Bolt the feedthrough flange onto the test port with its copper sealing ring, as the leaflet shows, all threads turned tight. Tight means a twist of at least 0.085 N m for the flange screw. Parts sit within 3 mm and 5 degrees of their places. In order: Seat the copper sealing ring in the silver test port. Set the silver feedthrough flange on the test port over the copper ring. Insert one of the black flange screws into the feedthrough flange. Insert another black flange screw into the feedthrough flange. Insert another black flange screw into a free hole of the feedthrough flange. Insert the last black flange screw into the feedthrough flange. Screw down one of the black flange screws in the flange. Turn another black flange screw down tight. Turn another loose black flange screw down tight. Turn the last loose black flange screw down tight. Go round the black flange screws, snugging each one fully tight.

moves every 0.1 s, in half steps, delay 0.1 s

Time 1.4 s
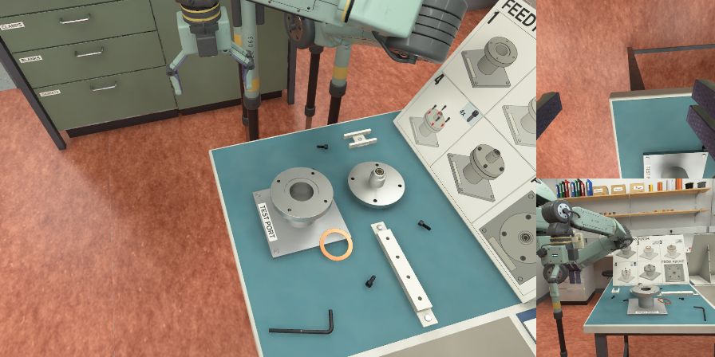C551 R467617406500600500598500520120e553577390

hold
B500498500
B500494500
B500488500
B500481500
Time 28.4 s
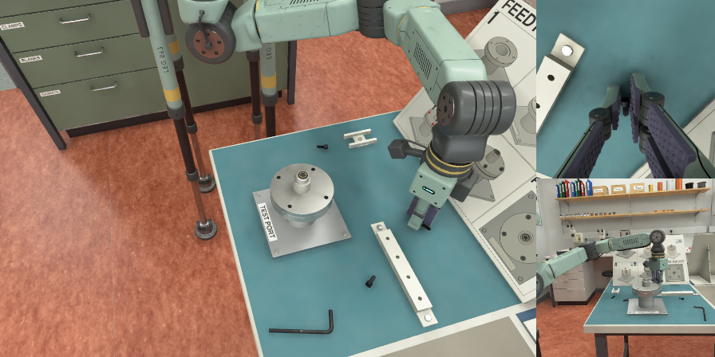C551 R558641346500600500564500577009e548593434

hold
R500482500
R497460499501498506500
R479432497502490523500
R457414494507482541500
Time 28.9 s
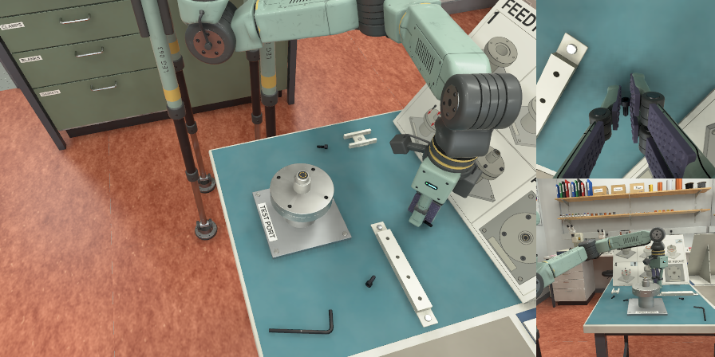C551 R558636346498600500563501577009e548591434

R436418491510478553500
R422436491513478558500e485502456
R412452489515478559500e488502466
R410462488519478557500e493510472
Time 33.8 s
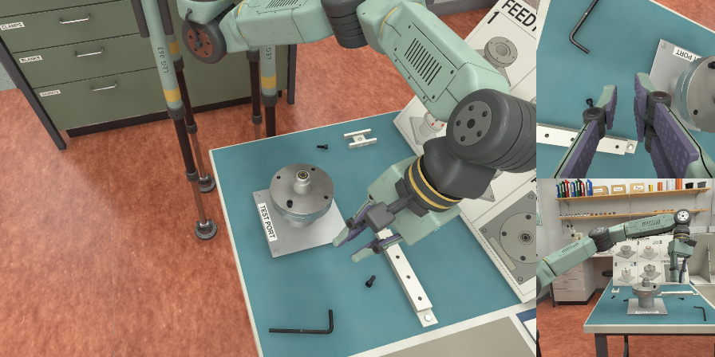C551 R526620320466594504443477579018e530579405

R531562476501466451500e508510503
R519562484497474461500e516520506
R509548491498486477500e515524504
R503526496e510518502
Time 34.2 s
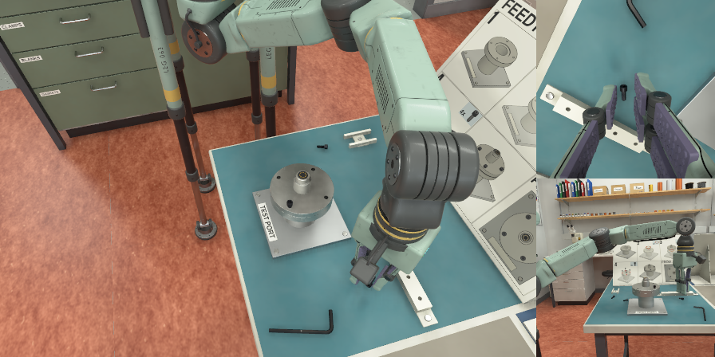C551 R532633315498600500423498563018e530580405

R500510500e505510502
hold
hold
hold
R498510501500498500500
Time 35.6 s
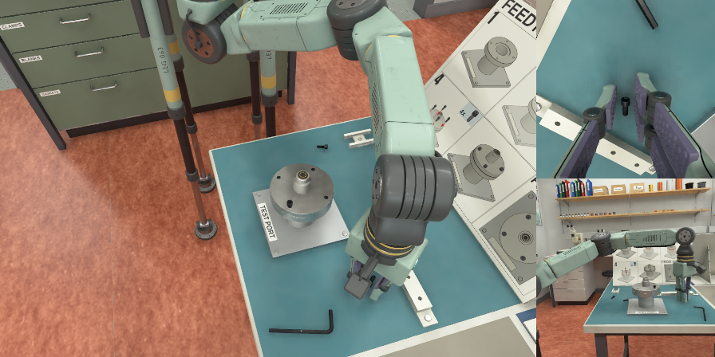C551 R532640315500600500421500562018e532584405

R500502500500500500482
hold
hold
R500500500
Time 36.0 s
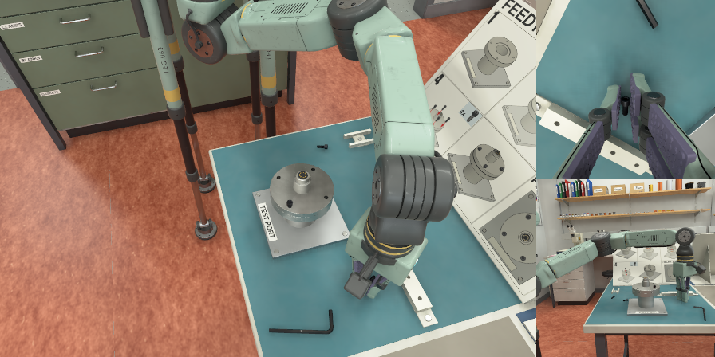C551 R532641315500600500421500562009e532584405

hold
hold
R500482500
R498460501496500502500
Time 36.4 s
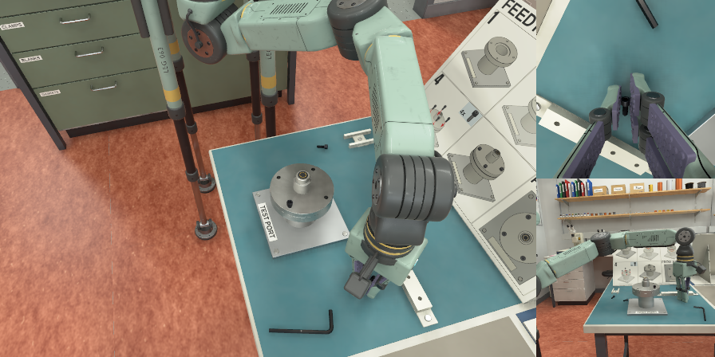C551 R532640315500600500421500562009e533584405

R493432512478498510500e529492550
R489414523461494521500e554500598
R486420536454494529500
R481436543450494531500
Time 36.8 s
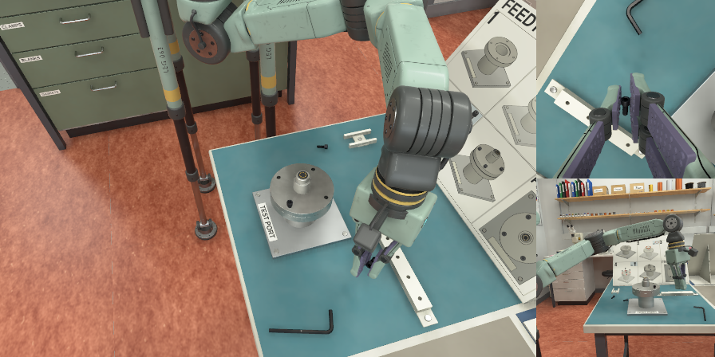C551 R530625318490598480419504559009e538582416

R477452549451496532500
R476460552451496532500
R477468553449496533500
R477474553449496533500
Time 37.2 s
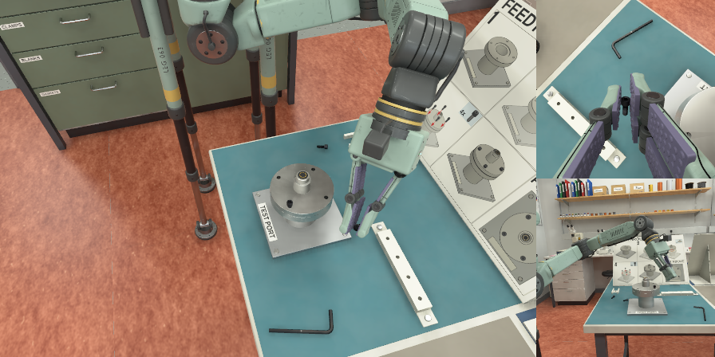C551 R525615329472579446416506554009e549590445

R477480553450496535500
R476484552452498534500
R478490551450500535500
R482496544452500534500
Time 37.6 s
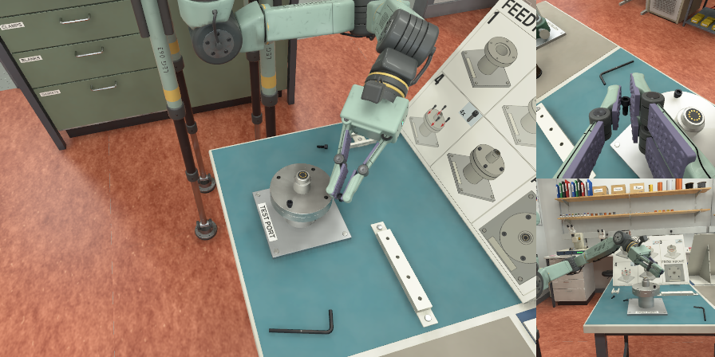C551 R520611341458546422413503549009e552614469

R488506530462500527500
R492514515473500518500
R494518505485500510500
R498516501
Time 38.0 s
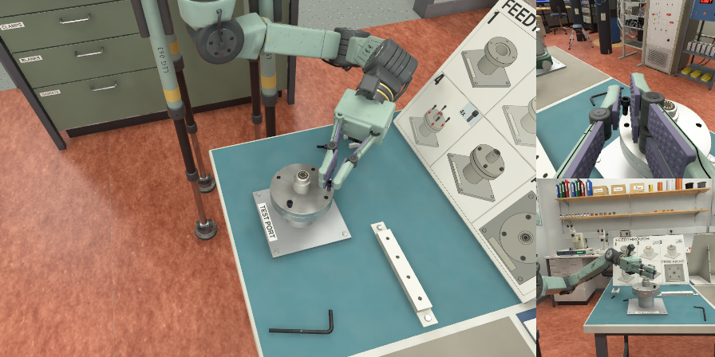C551 R518613346452516414412500548009e545643479

hold
hold
hold
R500502500503500501500
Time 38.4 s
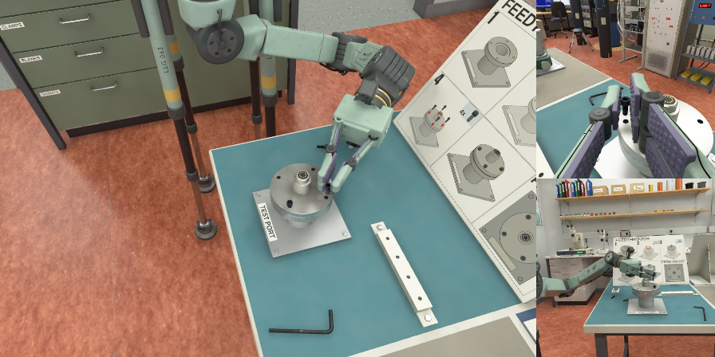C551 R518614346452515413412500548009e544647479

R500502500506500504500
R500504500506500504500
R500506500
R500508500
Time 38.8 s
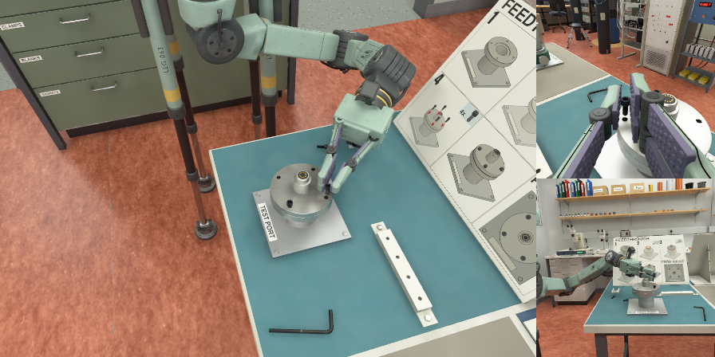C551 R518615346452518414412497548009e544645479

R500508500
R500510500
R500510500
R500508500
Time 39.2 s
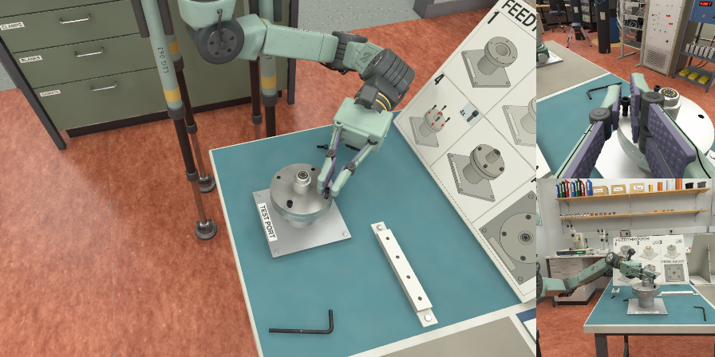C551 R518617346452517414412497548009e544647480

hold
hold
hold
R500500500500500500510
R500500500500500500506
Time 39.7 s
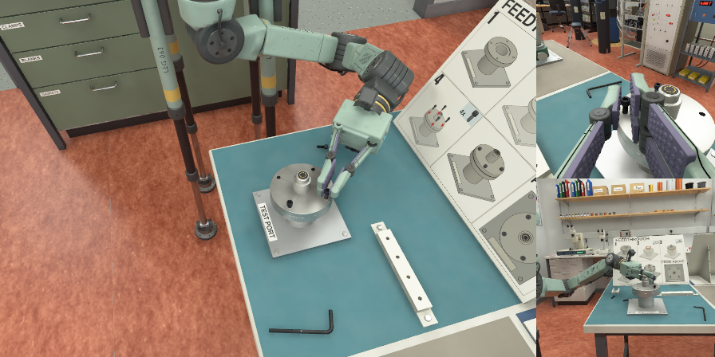C551 R518617346452517414412497548009e543647480

hold
hold
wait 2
R500484500
R501470502505498502500
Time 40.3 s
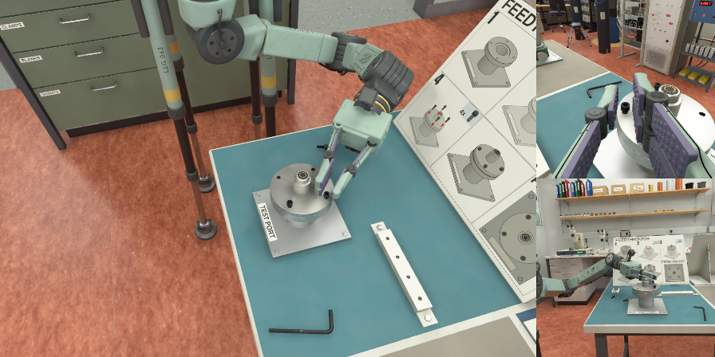C551 R518617346452517414412497548015e543647480

R502470514531492514500
R504480531560486527503
R506494548575476530500
R508504558580468532500
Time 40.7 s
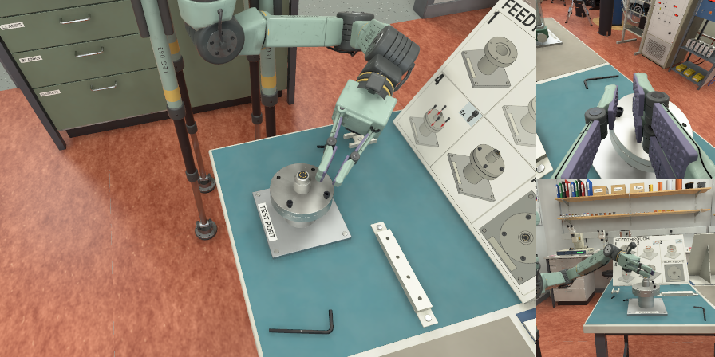C551 R519612349454532417411478540015e547629483

R507510565579460531500
R509514569577456525500
R511518573577448521500
R511522573572442516500e466402499
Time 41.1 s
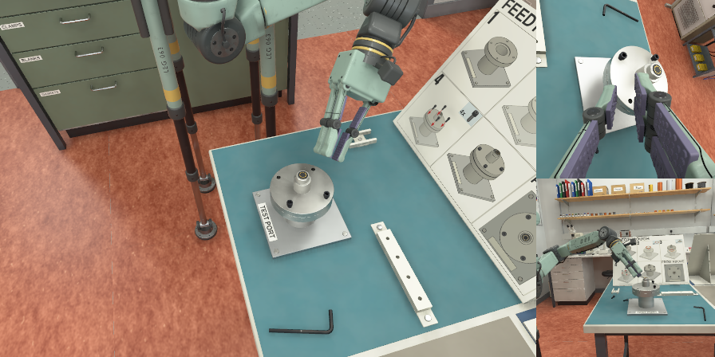C551 R520614364465568436415448491018e543594490

R510528571567440510500e492464484
R509534569566436504500e512494470
R510544566564430498500e521506461
R509552560558430492500e519502457
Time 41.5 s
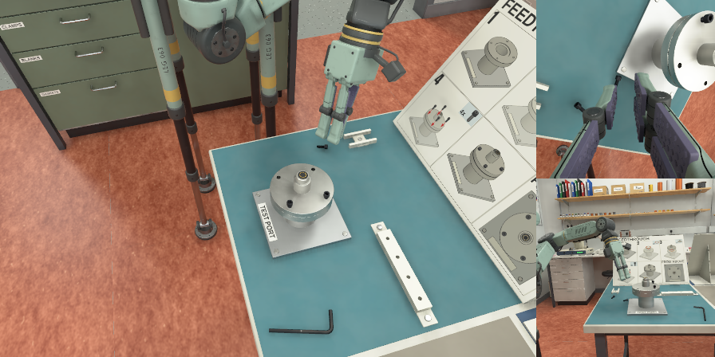C551 R523620379482592466438463431018e539582488

R508560545548438488500e519502453
R505562529536452487500e510490457
R502544513520474490500e505490473
R500526504e501496488
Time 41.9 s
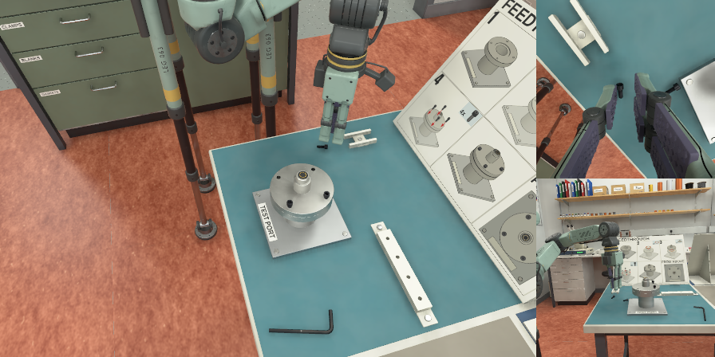C551 R525632390498600496477496403018e542581480

R500510500502500499500e501500497
hold
hold
hold
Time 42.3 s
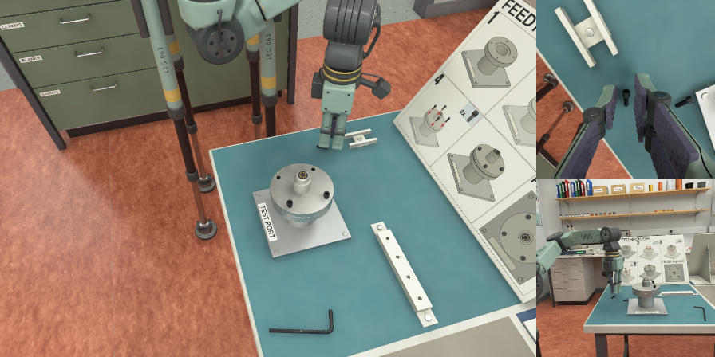C551 R525635390500600500480500402018e542581478

R499510498500498500500
R497518499500496500500
R498520501
R500518500
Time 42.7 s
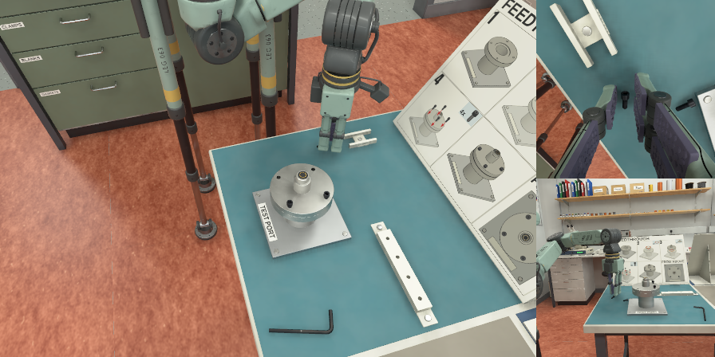C551 R524638390500600500482500402018e543581478

R500516500
R500510500
R500504500
hold
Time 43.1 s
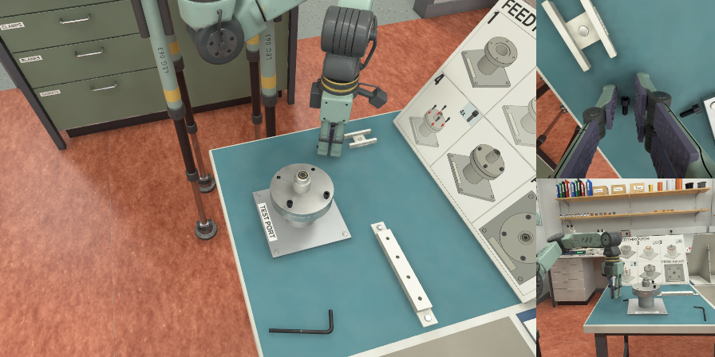C551 R524640390500600500482500402018e543582478

R500500500500500500482
hold
hold
hold
hold
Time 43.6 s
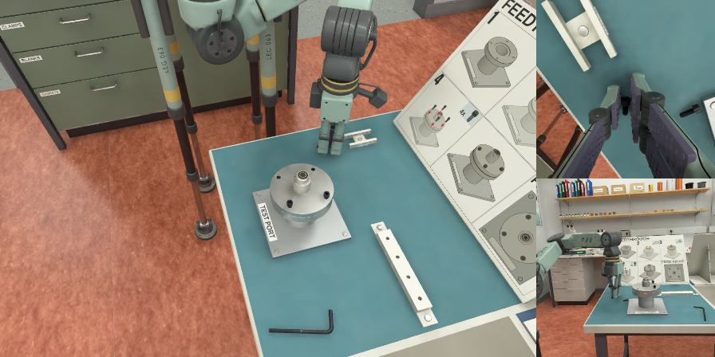C551 R524640390500600500482500402009e543582478

hold
hold
hold
R500482500498500501500
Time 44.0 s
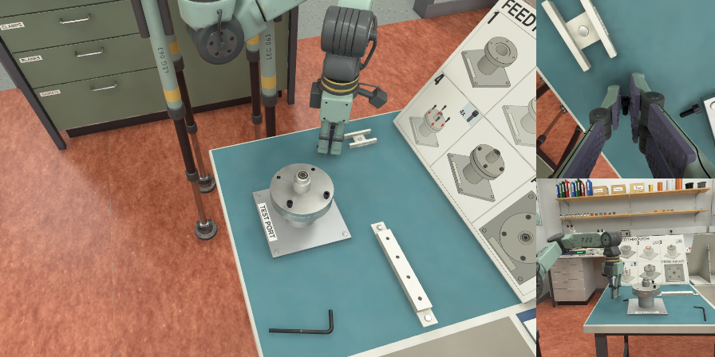C551 R524640390500600500482500402009e543582478

R498460496495508504500
R490434485479534512500
R480416472461562521500
R472422460450578520500
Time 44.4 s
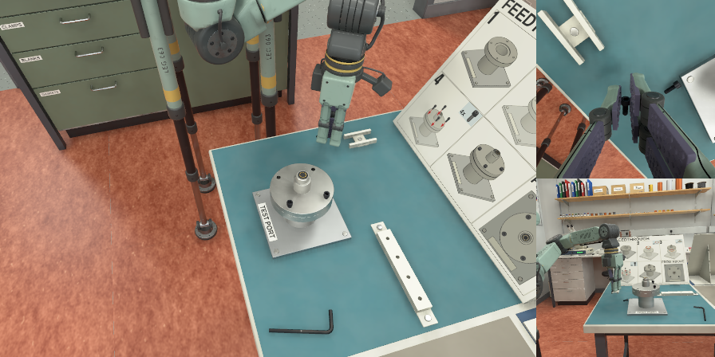C551 R523630388493599490466488407009e543584480

R465438450441582515500
R460454446435578509500
R460462444428576504500
R459470442423570497500
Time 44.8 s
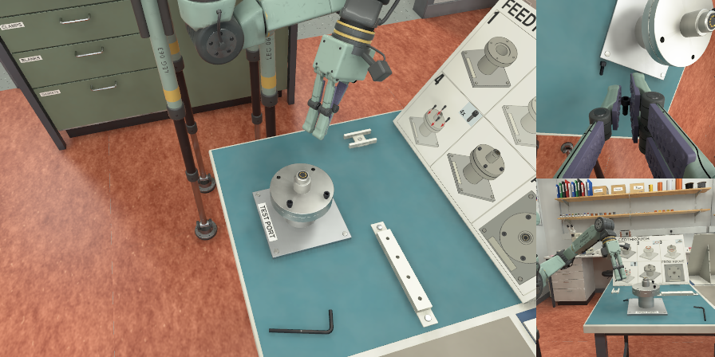C551 R515617377468586459425451455009e549605480

R458476440419564493500
R460480444416556487500
R461486448413548482500
R462492449409542477500
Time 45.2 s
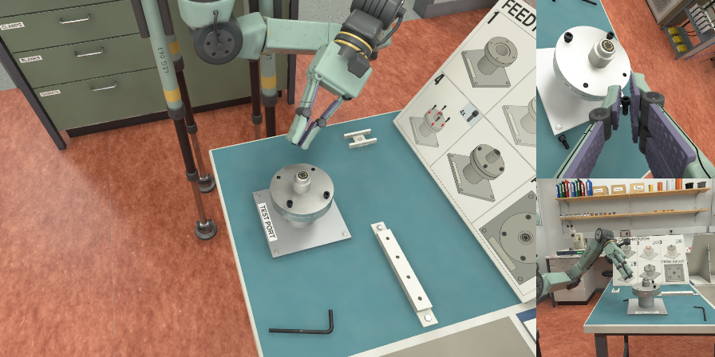C551 R506611365448555435416452526009e549635472

R467496454408534476500
R479504470425520478500
R488514484446510484500
R495518494471506490500
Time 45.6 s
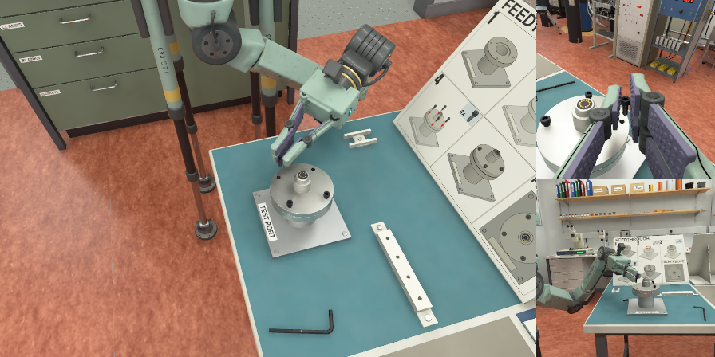C551 R500611357439520423421493561009e538666463

R499516498
R500510500
hold
hold
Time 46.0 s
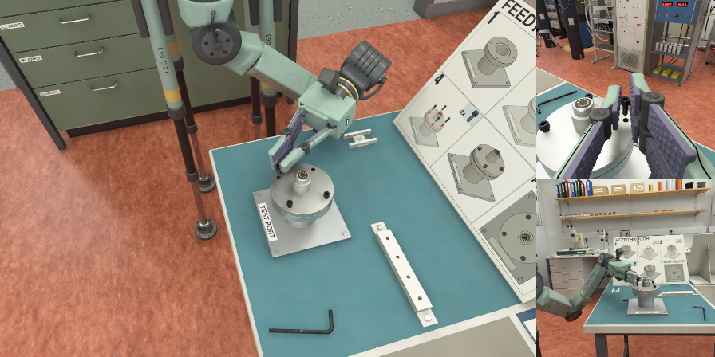C551 R500614357438516423422500563009e532674462

hold
R500500500501500502500
R500500500504500503500
R500504500504500505500
R500506500
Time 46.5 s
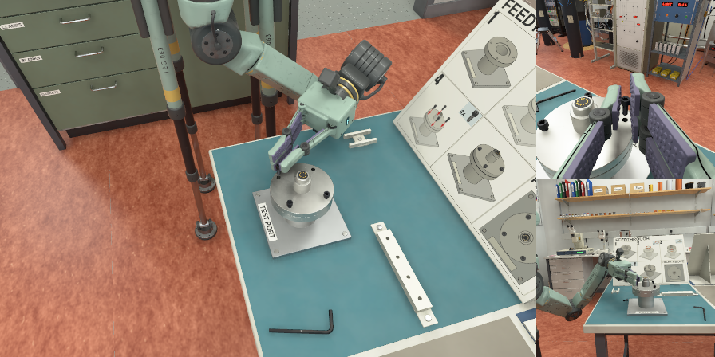C551 R500614357438516424422498563009e532673462

R500508500
R500508500
R500508500
R500510500
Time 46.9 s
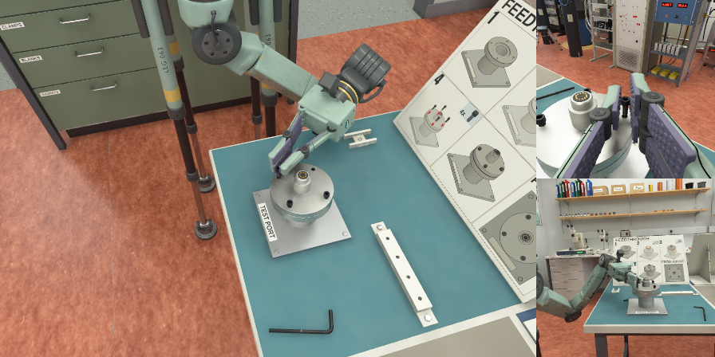C551 R500616357438516424422497563009e531675462

R500508500
hold
R500500500502500499500
hold
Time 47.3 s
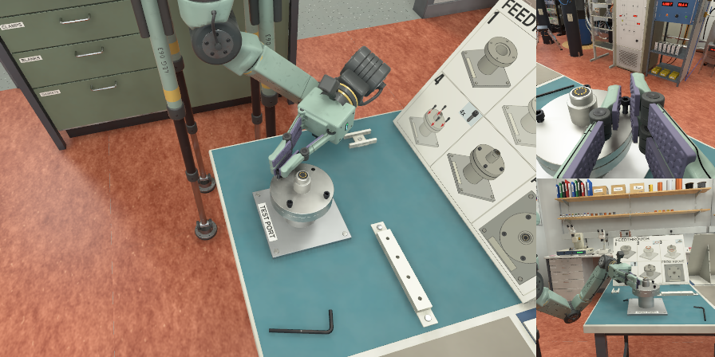C551 R500617356438516424422497563009e530676462

hold
R500500500500500500510
R500500500500500500506
hold
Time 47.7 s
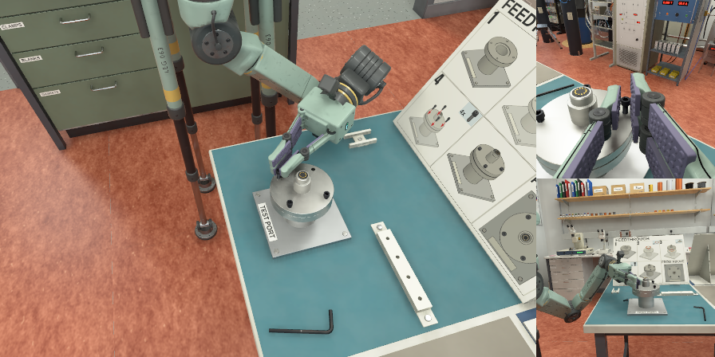C551 R500617356438517424422497563012e531675462

hold
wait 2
R500482500504500503500
R501466502514496506503
R507460505544488518500
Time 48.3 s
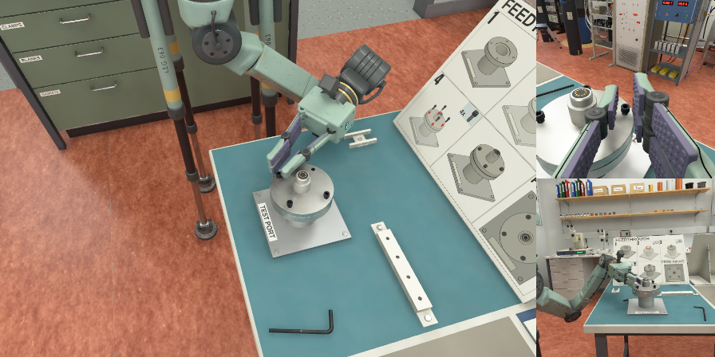C551 R500616356437517424422495563015e532674462

R512462512576478532500
R517472516589468537500
R520482519586462536500
R523492520583454533500
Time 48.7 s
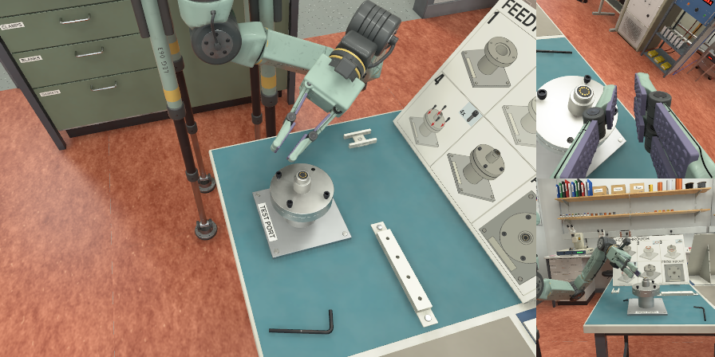C551 R502608359443542429419455537018e547647465

R524498522584446531500
R524506522579440526500
R527512523577432521500
R527518523570428515500
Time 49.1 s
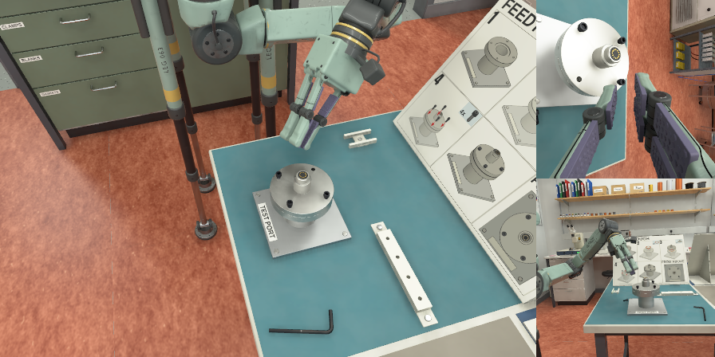C551 R507608363456571445432434469018e552615469

R525522524568424512500
R525530524564420504500
R524540522559416498500e472402484
R524554522554412492500e487446464
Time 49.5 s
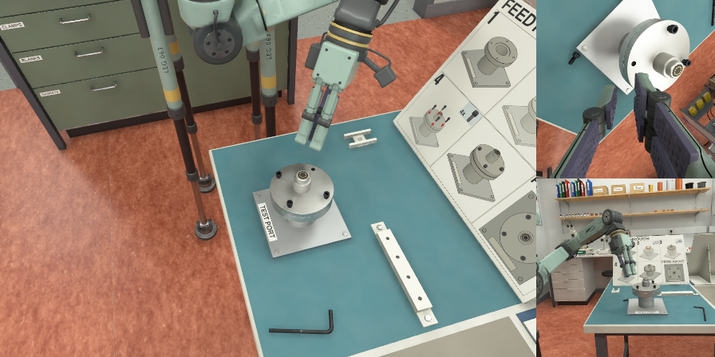C551 R513613368475591468472462412018e547588471

R520566519548414488500e502484448
R515576513538426486500e504494454
R509576509528440484500e500486462
R504554505514466489500
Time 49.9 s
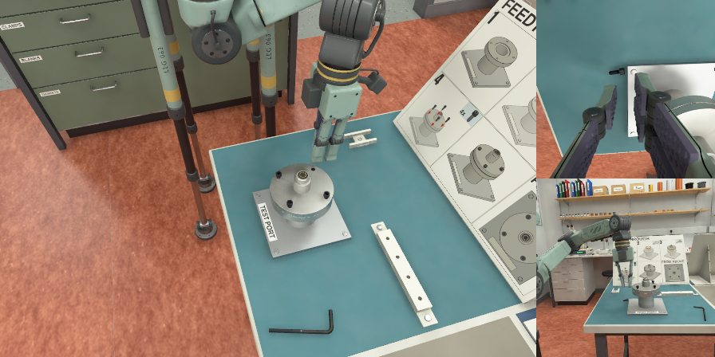C551 R518627372494600494531496405018e546581462

R500530500505488496500
R500512500
hold
hold
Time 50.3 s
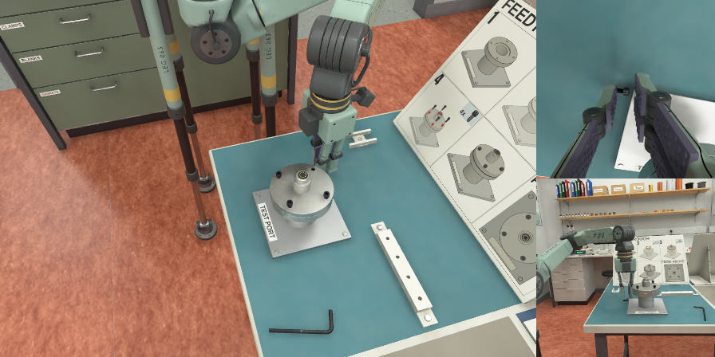C551 R518635373500600500546500411018e546580459

hold
R500506500500500500482
R498510501
R498510501
R500508500
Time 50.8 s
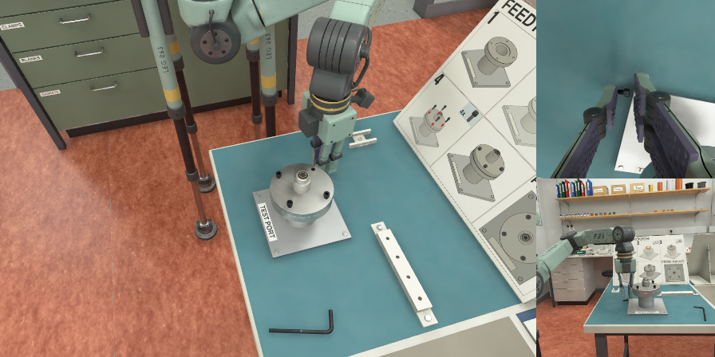C551 R518636373500600500545500411015e546580459

R502506499
R502506499
hold
hold
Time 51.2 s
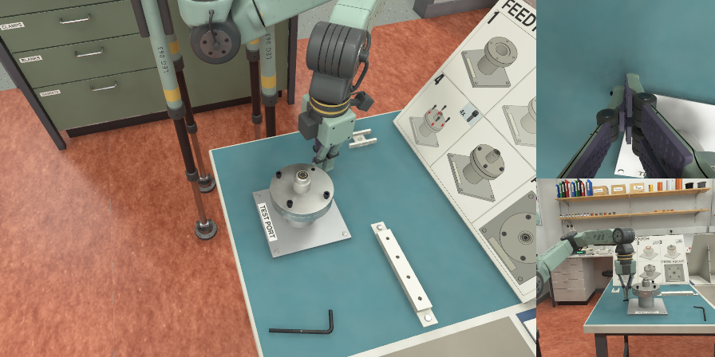C551 R518638373500600500545500411000e546581459

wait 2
R500504500
R498508501
R498508501
R500500500
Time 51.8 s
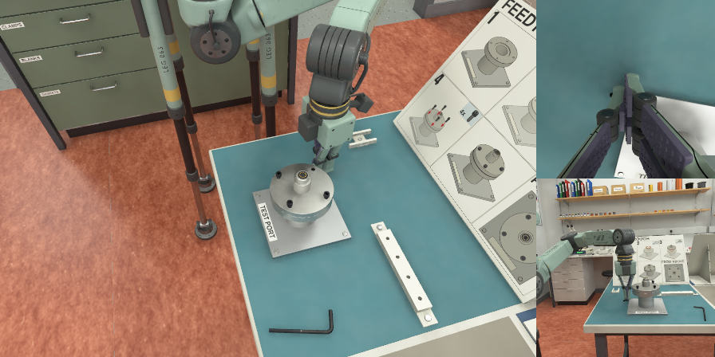C551 R518639373500600500545500411000e546581459

hold
hold
hold
hold
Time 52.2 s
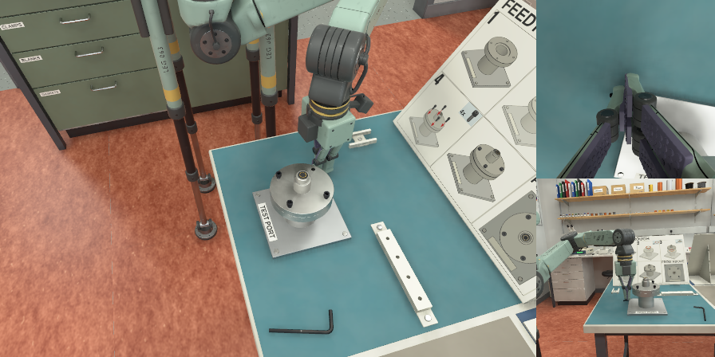C551 R518639373500600500545500411000e546581459

hold
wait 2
R498502501
R496502506
R494502512
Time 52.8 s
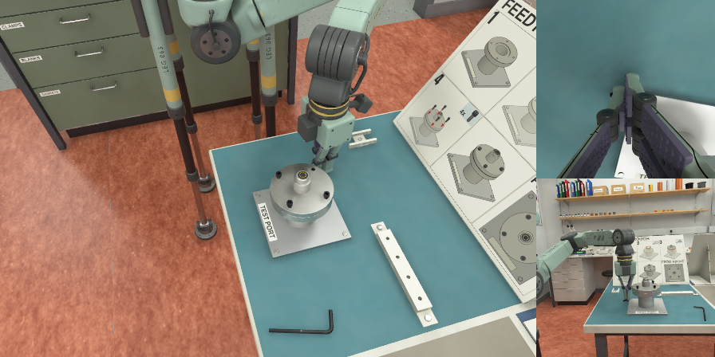C551 R518639373500600500545500411000e546581459

R492502515
R491502518
R493502517
R492502515
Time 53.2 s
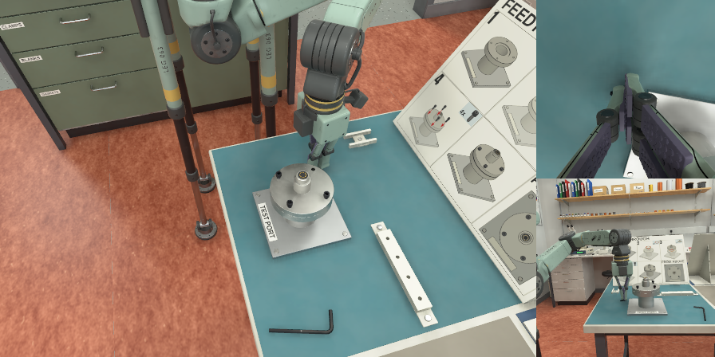C551 R516639376500600500545500411000e546581461

R492502515
R492502515
R495502509
R499500503
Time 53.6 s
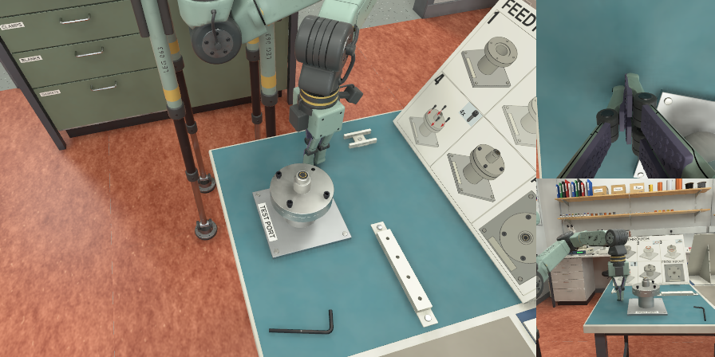C551 R515639379500600500545500411000e546581464

R500492500
R500484500500500500518
R500478500
R500476500
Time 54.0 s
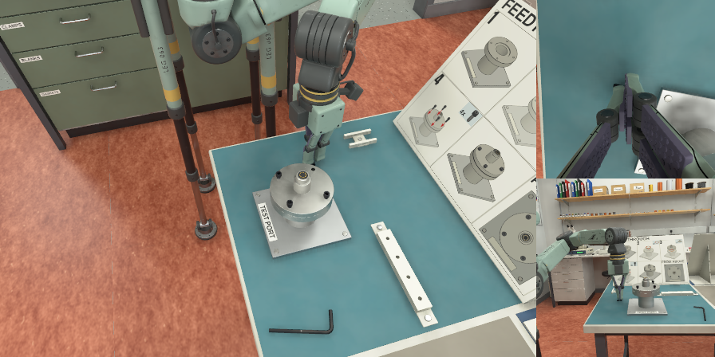C551 R514636380500600500545500411000e545580465

R500484500
hold
hold
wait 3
R500486500500504500500
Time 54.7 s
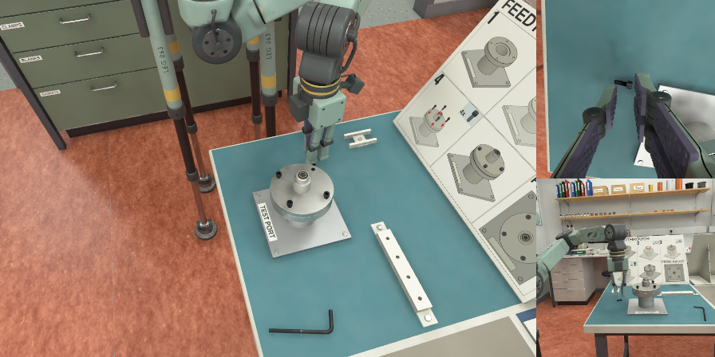C551 R515634380500600500545500411018e545578465

R500474500500514500500
R501480497500546500500
R502494495500580500500
R504500494500594500500e523552478
